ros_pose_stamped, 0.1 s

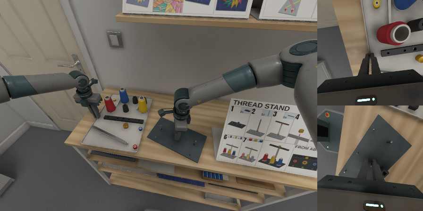R 522 -45 26, 0 0 -100, 100 9 0, 17. L 615 432 19, 0 0 -100, -6 -100 0, 8. Base. Head 6 45. Camera 141 11 631, 70 7 -71, 10 -99 0
right_pose: {position: {x: 0.5217, y: -0.0452, z: 0.0256}, orientation: {x: -0.675, y: -0.738, z: 0.002, w: 0.001}}
right_gripper: {position: 0.0167}
left_pose: {position: {x: 0.6150, y: 0.4317, z: 0.0187}, orientation: {x: -1.000, y: 0.031, z: 0.001, w: 0.000}}
left_gripper: {position: 0.0080}
base: {forward: 0.0000, left: 0.0000, turn_left: 0.000}
head: {pan: 0.104, tilt: 0.786}

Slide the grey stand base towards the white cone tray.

right_pose: {position: {x: 0.5096, y: -0.0439, z: 0.0278}, orientation: {x: -0.670, y: -0.742, z: 0.003, w: -0.001}}
right_gripper: {position: 0.0360}
left_pose: {position: {x: 0.6130, y: 0.4313, z: 0.0187}, orientation: {x: -1.000, y: 0.030, z: 0.001, w: 0.000}}
left_gripper: {position: 0.0237}
base: {forward: -0.0005, left: -0.0001, turn_left: 0.000}
